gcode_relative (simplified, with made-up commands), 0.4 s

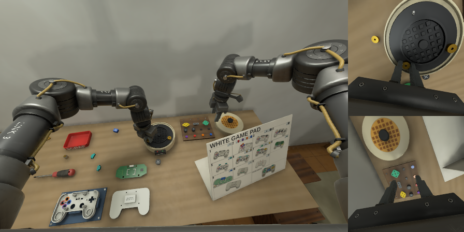R 623 -248 156, 0 0 -100, -100 -5 0, 50. L 531 118 78, 0 0 -100, -50 -87 0, 20. Base. Camera 155 -27 700, 65 0 -76, -1 -100 -2

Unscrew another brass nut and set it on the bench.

T2 G91 G1 X0.0 Y0.1 Z0.0 A-0.4 B0.0 C7.6 S34.5
